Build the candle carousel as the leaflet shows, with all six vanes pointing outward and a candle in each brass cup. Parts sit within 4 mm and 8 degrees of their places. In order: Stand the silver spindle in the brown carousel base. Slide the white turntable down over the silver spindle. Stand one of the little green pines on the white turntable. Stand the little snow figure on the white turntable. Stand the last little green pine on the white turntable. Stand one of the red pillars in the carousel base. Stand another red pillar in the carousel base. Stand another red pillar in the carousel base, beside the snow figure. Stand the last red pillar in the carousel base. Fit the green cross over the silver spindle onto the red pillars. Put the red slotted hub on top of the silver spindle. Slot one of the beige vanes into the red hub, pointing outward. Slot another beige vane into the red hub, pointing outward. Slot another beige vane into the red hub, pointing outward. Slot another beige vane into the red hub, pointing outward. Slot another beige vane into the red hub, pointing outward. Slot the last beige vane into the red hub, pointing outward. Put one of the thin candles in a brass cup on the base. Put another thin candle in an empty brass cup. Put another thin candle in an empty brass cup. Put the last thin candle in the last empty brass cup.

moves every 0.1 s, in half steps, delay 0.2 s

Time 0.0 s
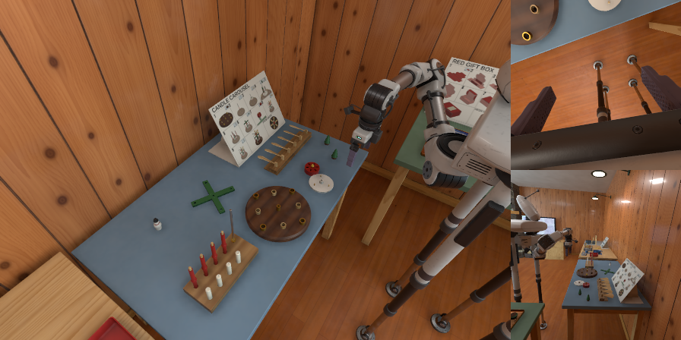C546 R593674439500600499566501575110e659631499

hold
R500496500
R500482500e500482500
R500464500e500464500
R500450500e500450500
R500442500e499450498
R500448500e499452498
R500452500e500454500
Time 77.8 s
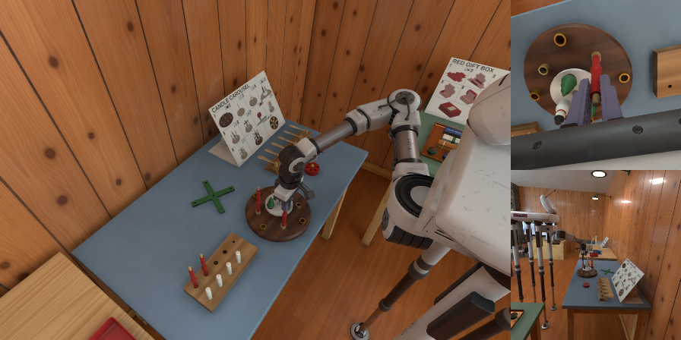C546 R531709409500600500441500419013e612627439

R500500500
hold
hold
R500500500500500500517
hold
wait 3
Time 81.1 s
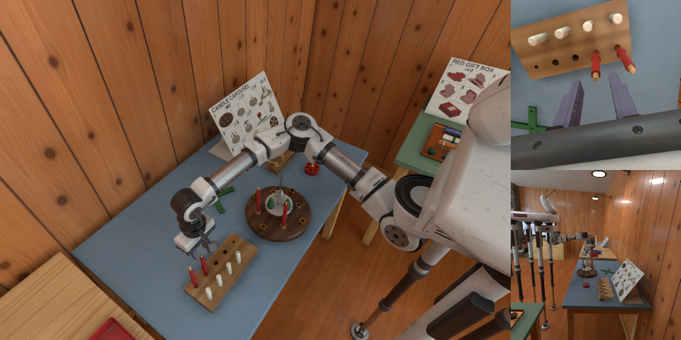C546 R463703363501600499441500419034e534631416

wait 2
R500518500
R501538501
R501552501
R500550500
R500542500
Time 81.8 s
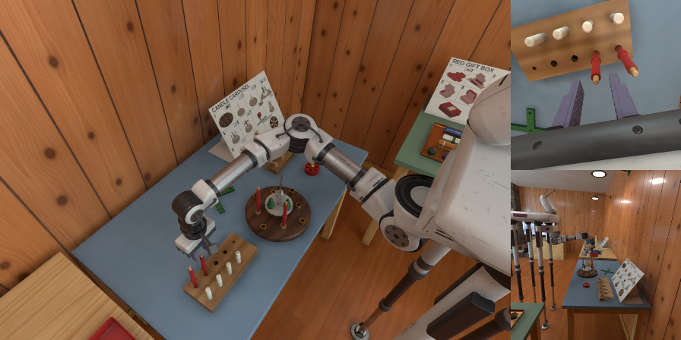C546 R463707363500600499441500419034e534634417

R501534499
R500520500
hold
hold
R500498500500500500466
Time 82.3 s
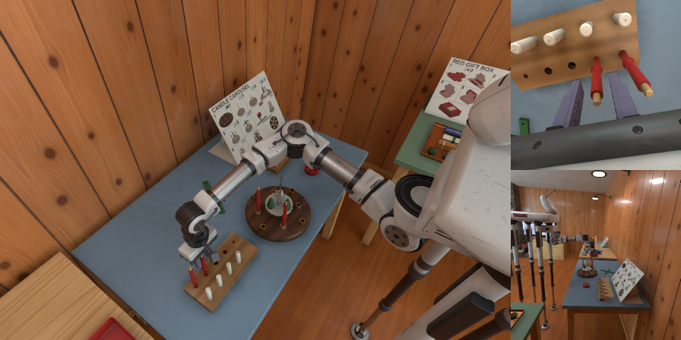C546 R463716363500600499441500419034e533637417

hold
R500500500
hold
hold
hold
R500498500
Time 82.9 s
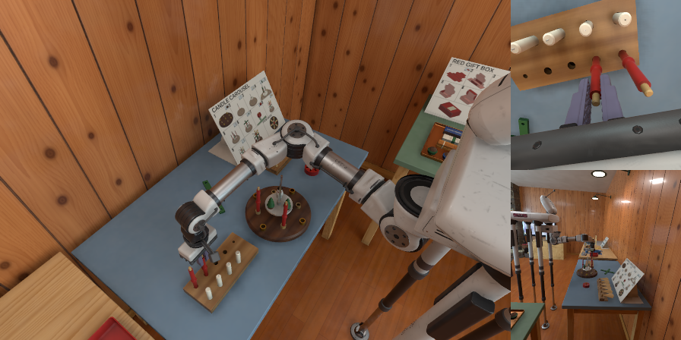C546 R463716363500600499441500419013e533637416

R500488500
R500474500
R500460500
R500454500
R500458500
R500468500
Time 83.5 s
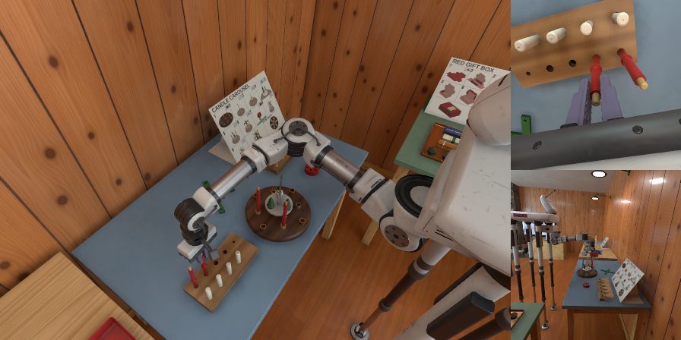C546 R463710363500600499441500419013e534634417

R500482500
hold
hold
hold
R505484520
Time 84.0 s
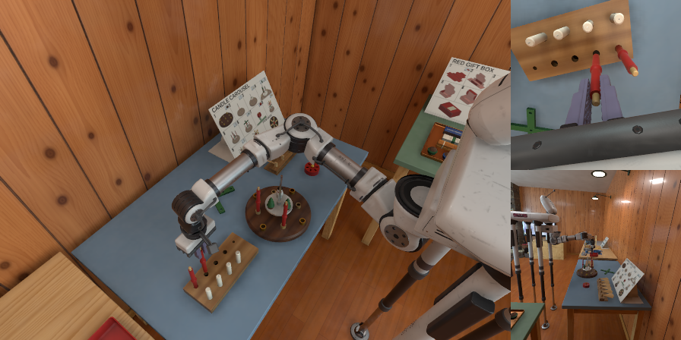C546 R463704363500600499441500419013e534631416

R511466544
R522452576
R531450594e568480549
R542452612e582484555
R550458617
R560468622
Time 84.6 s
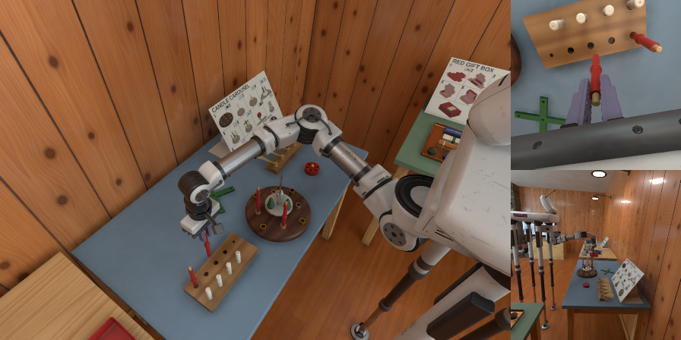C546 R468695379500600499441499419013e547627426

R566476619
R572486617
R576492615
R580500614
R585508610
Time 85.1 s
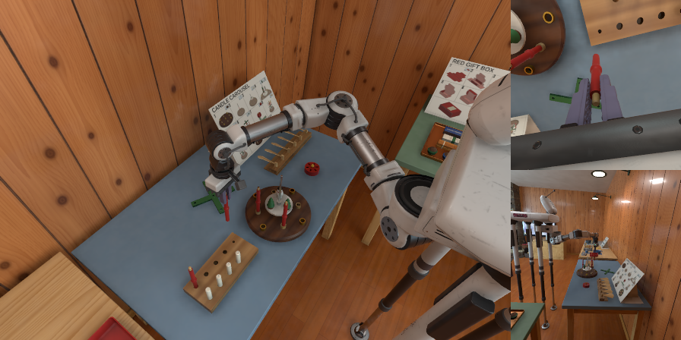C546 R486688411500600499441499419013e572624437

R589516603
R592524600
R594532593
R592540583
R580542567
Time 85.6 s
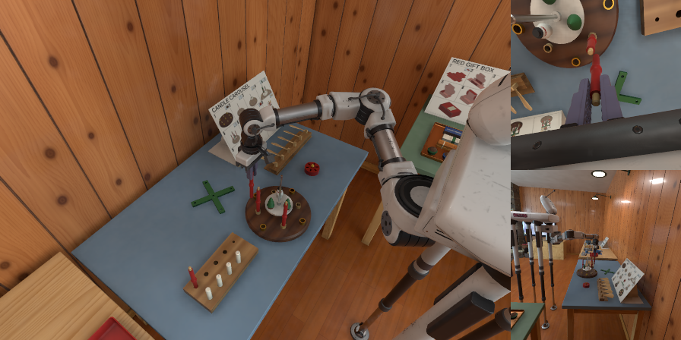C546 R505692435500600499441499419013e598627441

R566540553e565526499
R549536534e544526500
R532530522
R514518509
hold
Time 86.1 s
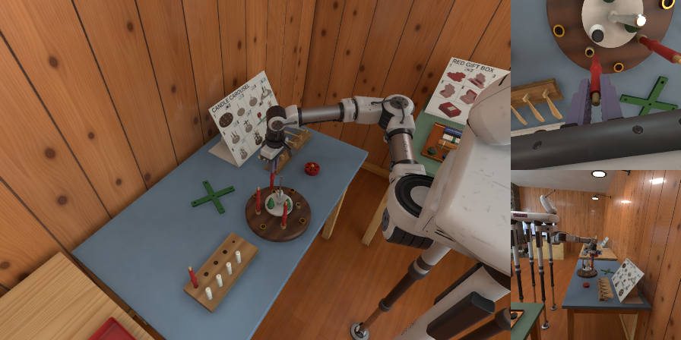C546 R523702449500600499441499419013e612633441

R500500500
hold
hold
R500510500
R500518500
R500520500
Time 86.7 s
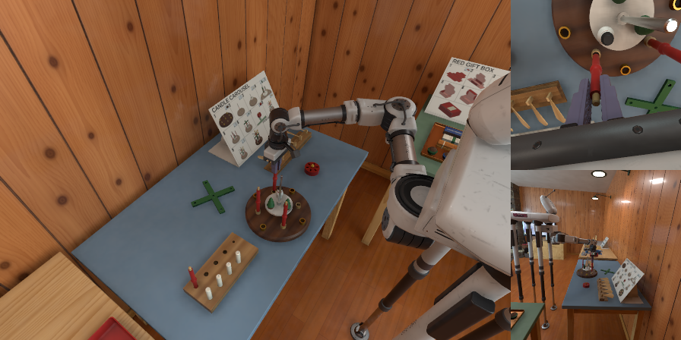C546 R524704450500600500441500419013e613634441

R500514500
R500512500
R500510500
hold
R500502500
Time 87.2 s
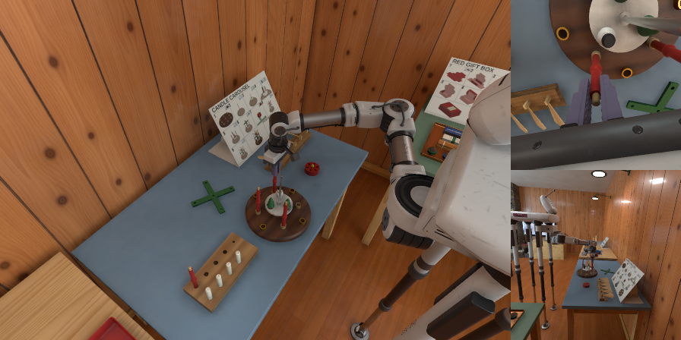C546 R524708450500600499441499419013e612636441

hold
hold
R500510500
R500516500
R500514500
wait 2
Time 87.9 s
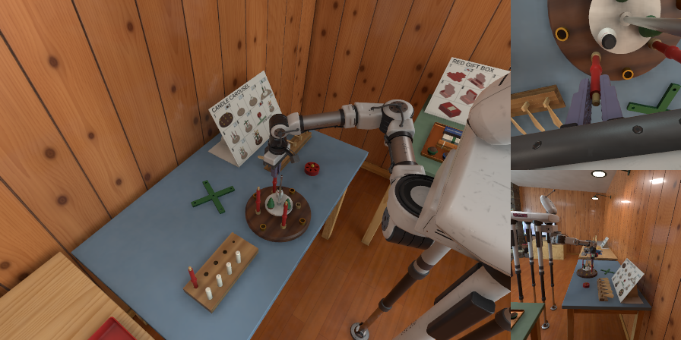C546 R524710450500600499441499419013e612637441

hold
R500500500500500500518
hold
hold
hold
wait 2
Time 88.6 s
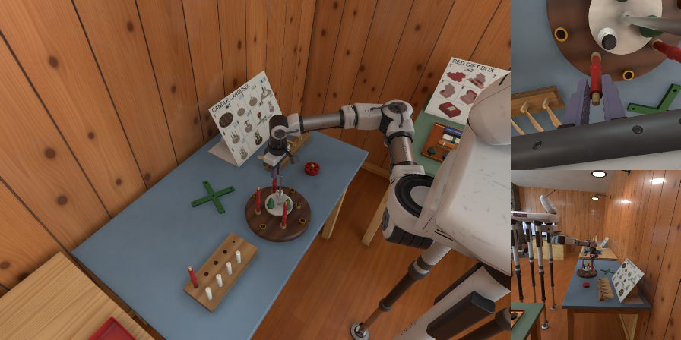C546 R524710450500600499441500419031e612637441

R500488500
R500464500
R497442497500500500504
R493432490
R476440465
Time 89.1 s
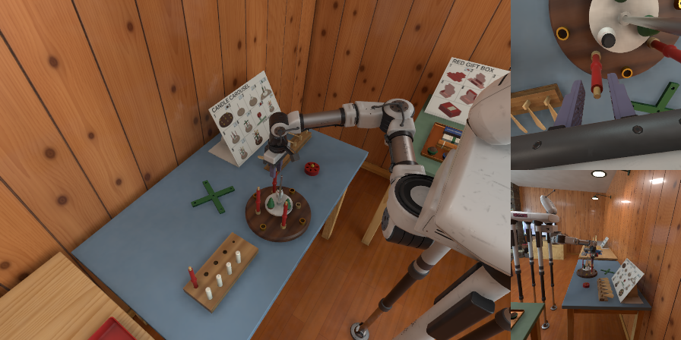C546 R524704450500600500441500419031e613634441

R452456432
R432474405
R424484390
R421490387
R421494387
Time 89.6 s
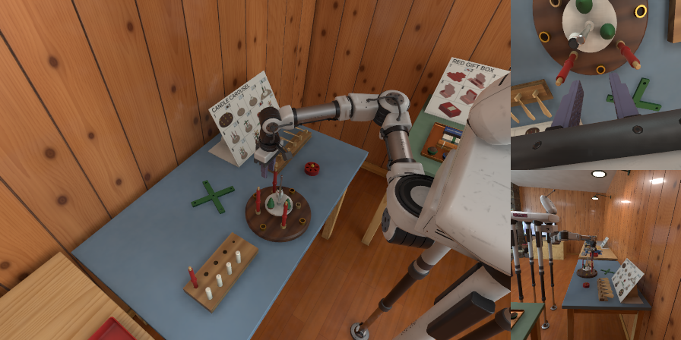C546 R512694432500600500441500419035e601627441

R421496387
R421498387
R421500387
R421502390
R421502390
